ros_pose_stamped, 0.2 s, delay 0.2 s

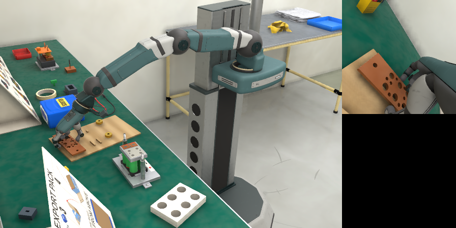R -97 -774 14, -18 -1 -98, 3 -100 1, 39, tips 15 10 114, 15 84 116, 6 43 74. Base. Camera 1048 -1199 776, -69 55 -48, 62 79 1
pose: {position: {x: -0.0967, y: -0.7737, z: 0.0142}, orientation: {x: 0.996, y: 0.016, z: -0.093, w: 0.005}}
gripper: {position: 0.0391}
thumb: {thumb_x: 0.0149, thumb_y: 0.0095, thumb_z: 0.1144}
index: {index_x: 0.0153, index_y: 0.0838, index_z: 0.1158}
middle: {middle_x: 0.0065, middle_y: 0.0435, middle_z: 0.0738}
base: {forward: 0.0000, left: 0.0000, turn_left: 0.000}

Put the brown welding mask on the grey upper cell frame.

pose: {position: {x: -0.0967, y: -0.7736, z: 0.0117}, orientation: {x: 0.996, y: 0.016, z: -0.092, w: 0.005}}
gripper: {position: 0.0307}
thumb: {thumb_x: 0.0159, thumb_y: 0.0155, thumb_z: 0.1074}
index: {index_x: 0.0153, index_y: 0.0787, index_z: 0.1088}
middle: {middle_x: 0.0065, middle_y: 0.0435, middle_z: 0.0739}
